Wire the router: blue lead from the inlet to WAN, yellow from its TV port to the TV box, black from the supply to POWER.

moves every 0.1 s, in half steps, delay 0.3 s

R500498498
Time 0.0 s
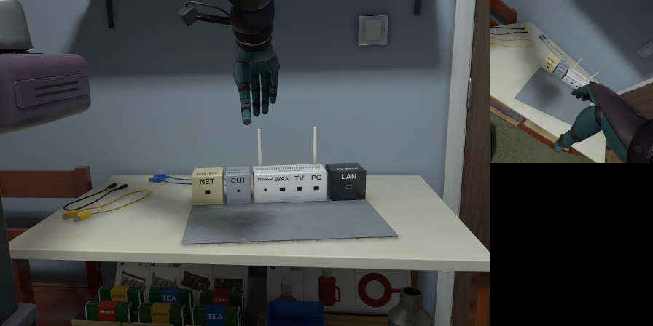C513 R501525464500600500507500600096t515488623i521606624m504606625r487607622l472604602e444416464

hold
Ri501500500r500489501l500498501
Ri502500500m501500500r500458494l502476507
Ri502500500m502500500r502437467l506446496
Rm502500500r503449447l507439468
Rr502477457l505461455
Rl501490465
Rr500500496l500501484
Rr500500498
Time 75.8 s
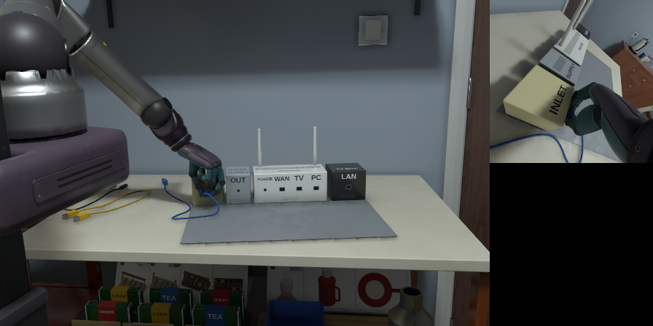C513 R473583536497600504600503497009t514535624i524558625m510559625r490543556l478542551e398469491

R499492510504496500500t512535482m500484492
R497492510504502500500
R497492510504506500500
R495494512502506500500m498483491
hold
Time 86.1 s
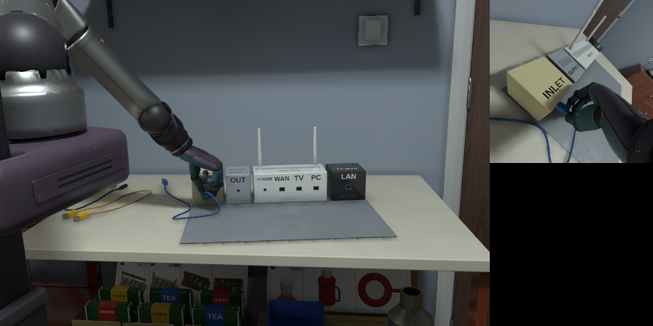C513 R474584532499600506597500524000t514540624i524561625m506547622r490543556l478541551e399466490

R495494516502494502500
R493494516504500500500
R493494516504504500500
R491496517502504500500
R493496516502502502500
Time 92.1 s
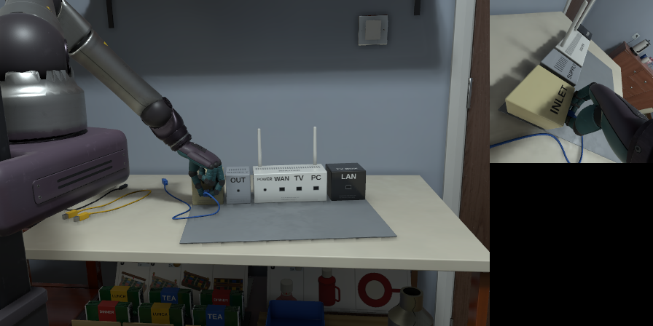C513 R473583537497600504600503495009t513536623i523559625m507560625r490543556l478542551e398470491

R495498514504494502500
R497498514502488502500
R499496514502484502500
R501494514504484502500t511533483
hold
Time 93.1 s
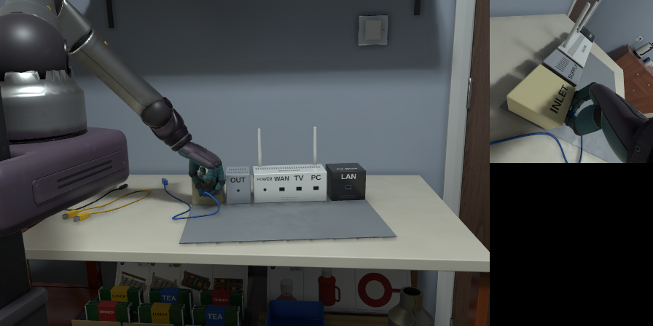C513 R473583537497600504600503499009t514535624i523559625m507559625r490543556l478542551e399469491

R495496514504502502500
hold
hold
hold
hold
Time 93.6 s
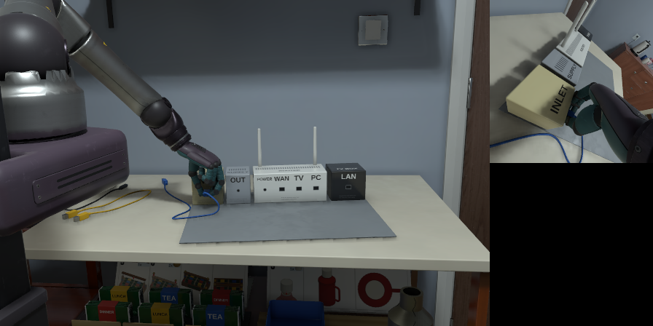C513 R473583537497600504600503496009t514535624i523559625m507559625r490543556l478542551e398470491

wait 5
Rt512533483i497483493
hold
hold
hold
R495496512506496494500
R495496512509492489500
R495498512513490483500
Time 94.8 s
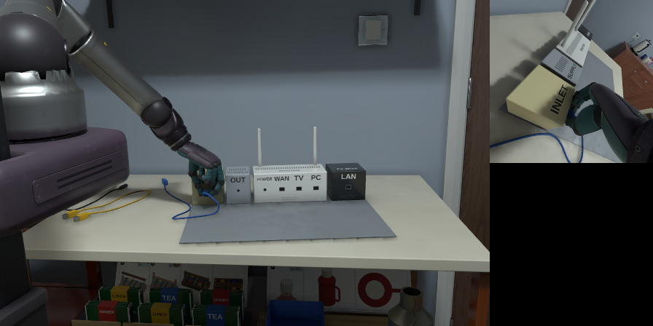C513 R472583537497600504600503496009t514535624i522559625m507559625r490543556l478542551e398470491

R495498512515488483500
R497498512507488491500
R499496514500490500500
R501494514495496510500
R501494514497504514500
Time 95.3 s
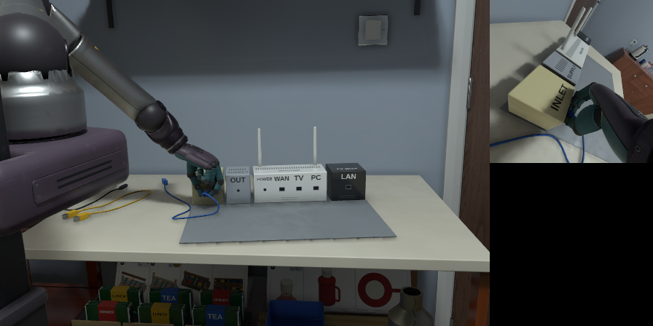C513 R472583537505599509600495501009t515535624i522560625m507559625r490543556l478542551e391474490

R499496510503506508500
R499498508510506501500
R497496508510502495500t509533483m499483491
R499496510506498494500
R499496510502496494500
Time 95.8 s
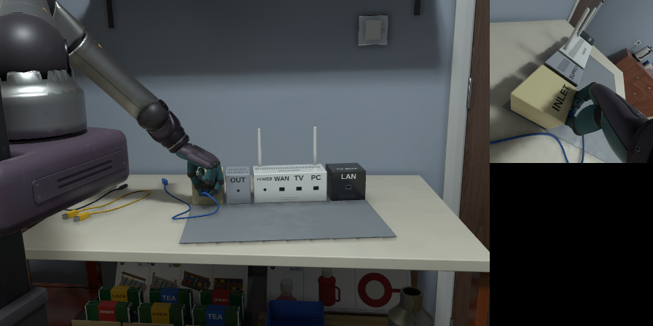C513 R472583538500600508600500501009t516535624i522560625m507558625r490543556l478542551e395471490

Rt507533483m495481489
hold
R499496510502498500500m496482490
Rm502486493
hold
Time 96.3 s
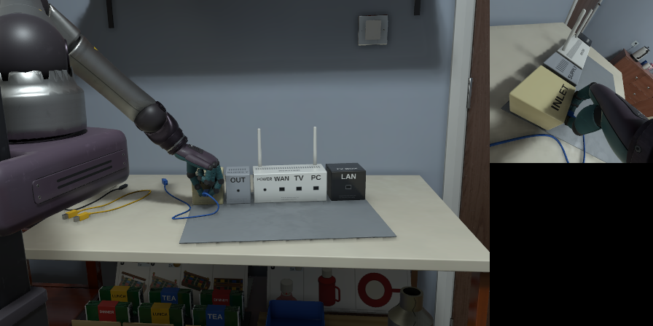C513 R472583538504600509600496501009t515535624i522559625m503558625r490543556l478542551e392473490

Rm496482490
R498496504m498483491
R500498498
R502498496
R502498494m495482490
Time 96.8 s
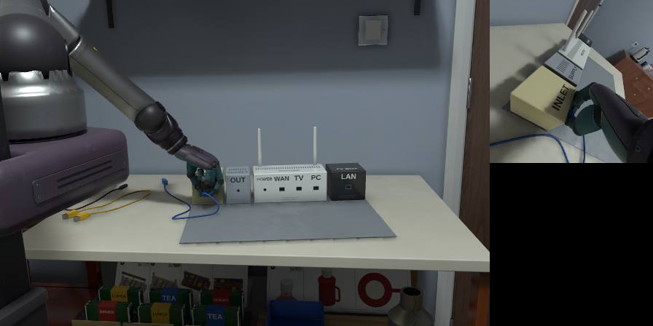C513 R472583538504600509600496501009t516535624i522559625m508558625r490543556l478542551e392473490

R502498494
hold
hold
hold
hold
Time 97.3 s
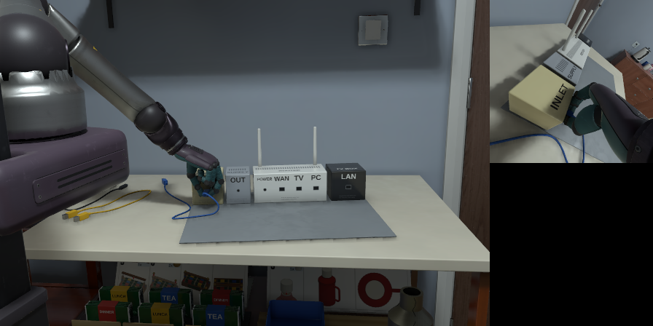C513 R473583537503600509600496502009t518535624i523559625m510558625r490543556l478542551e392472490

Rt504534483i498484493m495481490
R502496496
Rm497482491
Rm501487494
R502498496t501534484i496481493m503486493
hold
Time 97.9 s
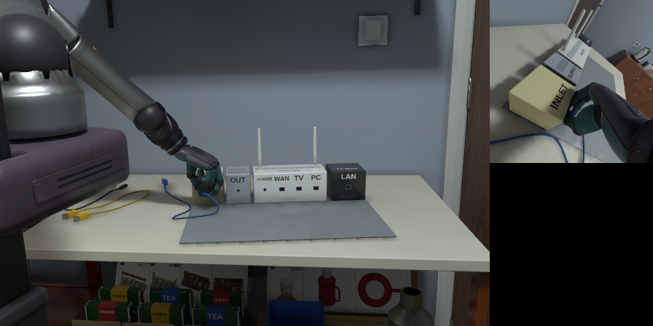C513 R472583537503599509600496502007t518535624i524560625m502554624r490543556l478542551e392472490

hold
Rt500529488i497484494m500487494l500500499
Rt499525490i498485495m500488495
Rt498518493i498490496m500493496r500499501l501499501
Rt497504498i499498499m501502499r500497504l501499503
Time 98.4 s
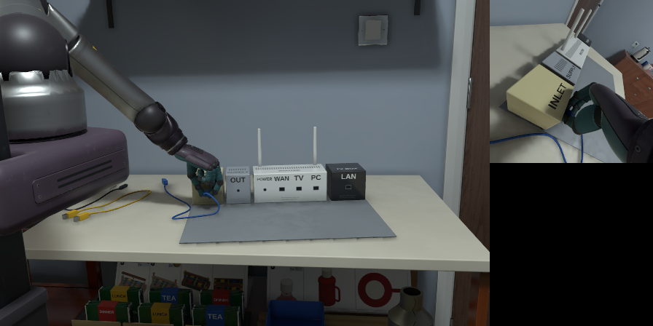C513 R473583536504599509600496502007t519536624i524560626m505556625r490543556l478542551e392472490

Rt496495500i499504499m501508500r500499506l501497506
Rt496493500i499504499m501508500r500499505l501498507
Rt496493500i499504499m501508500l500499505
Rt499496500i500502500m500503500r500500502l500500503
Rt500499500r500500502
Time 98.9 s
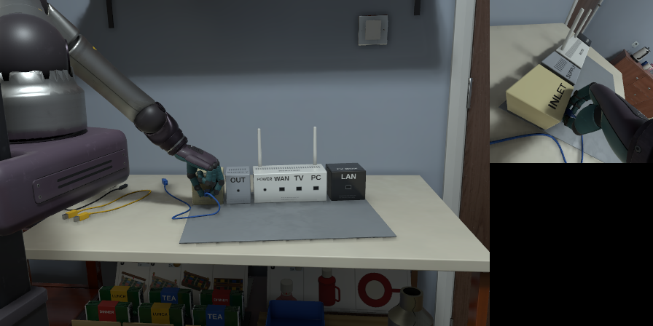C513 R473583537503599510600496502018t516531624i524564625m506564625r490541562l479539557e392472490

R502496496m500499500r500500502
R501482490r500500502
R503464480
R503434454498494500500
R503412428496484502500r500499501
R503400400494472502500
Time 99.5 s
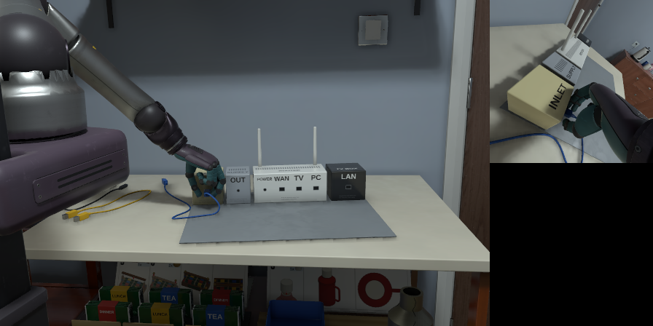C513 R473581536503599510600496502022t515528624i524565625m506565625r490541565l478539559e392470489

R504400379492462503500
R503406367490456503500
R503416364488454501500
R503428371490458501500
R502442386492464501500
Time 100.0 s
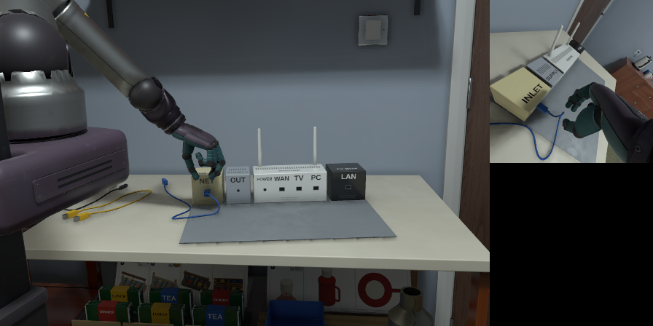C513 R473563517501600506598498521022t515528624i524565625m506565625r490540566l479539559e394447477

R500458412494474500500
R500472438496484500500
R500484464
hold
hold
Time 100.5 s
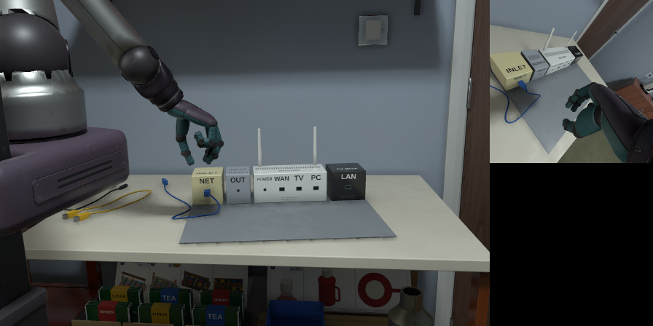C513 R473552497500600501591499542022t515528624i524565625m506565625r490540566l479539559e401429461

hold
R502500496
hold
B500501501
B503509509
B507522521
B511533531
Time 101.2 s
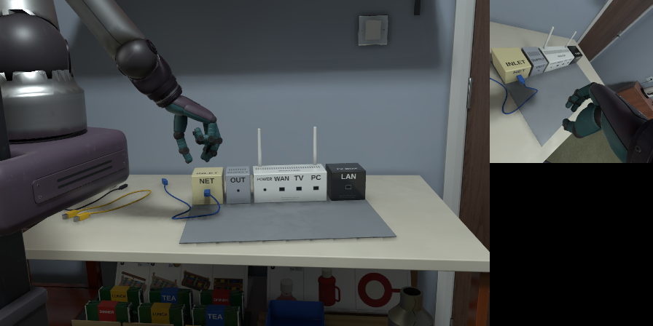C513 R473551494500600500590500544022t515528624i524565625m506565625r490540566l479539559e401428460

B511533531
B507521521
hold
hold
hold
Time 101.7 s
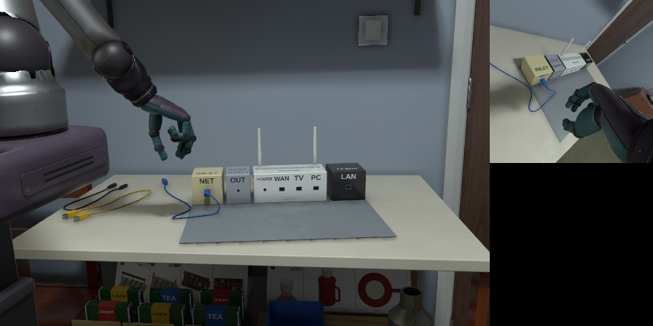C513 R451551508501600500586499552022t515528624i524565625m506565625r490540566l479539559e384428466

hold
hold
hold
hold
hold
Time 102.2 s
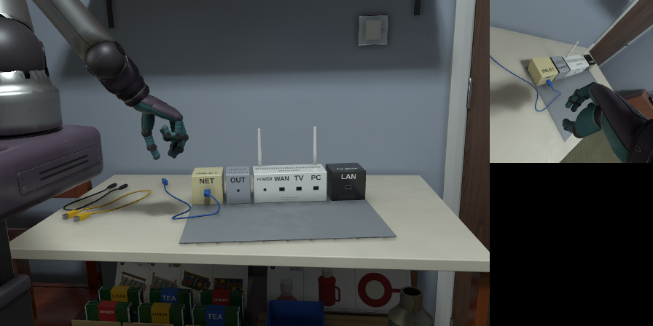C513 R453551507500600500586500552022t515528624i524565625m506565625r490540566l479539559e385428466

R497502512502500500500t500503500i500499500m500499500
R492508533504502498500t501514497i499494499m499494498r500501498l500500499
R484516567506504494500t501505499i500498499m500497499r500500499l501500500
R476524598507506491500t501515495i499492498m500492497r500501498l501500498
R470532622509508489500t500499500i500500501m500500501r500500501l500500501
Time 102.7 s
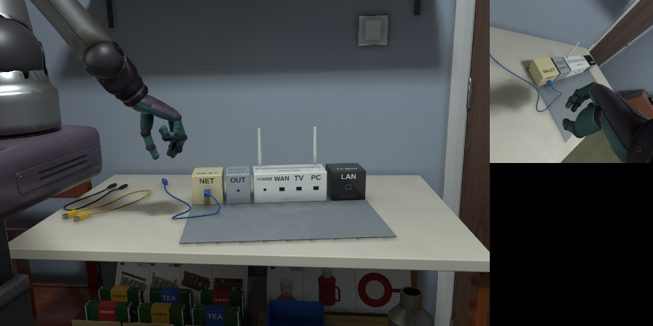C513 R452551508500600501586499551016t515532624i524563625m506563625r490540566l478539559e384429467

R467536635511510487500t500507498i499496499m500497499r500500498l500500499
R465540641511510487500t499489503i501504501m500504502r500500501l500500501
R465540641511510485500t499491503r500500501
R465542641511508485500m500504502
R465544641511508485500l500500501
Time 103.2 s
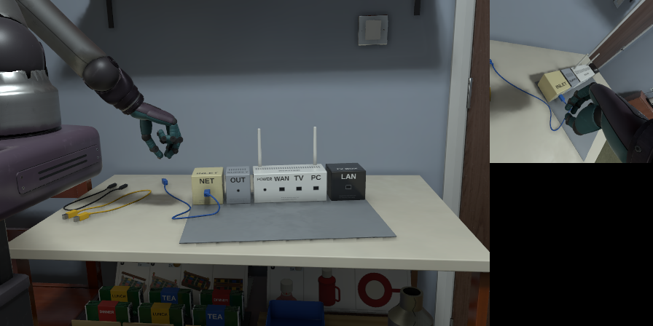C513 R448557532508599506588490546004t516540622i523559624m506559623r490540564l479539558e370446477

R465546641511508487500
R463548641511508487500e479634542
R465550641511508485500e493634541
R465554639511508485500e509640544
R467560637511508485500
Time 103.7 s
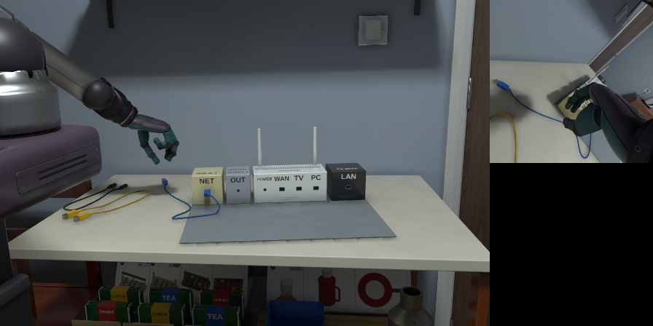C513 R441566561518598512589478540016t515531624i524562625m506563625r490540566l478539560e360472486

R467562631509508485500
R470564614509508487500
R474560596507506489500
R480550567507504491500
R487536545
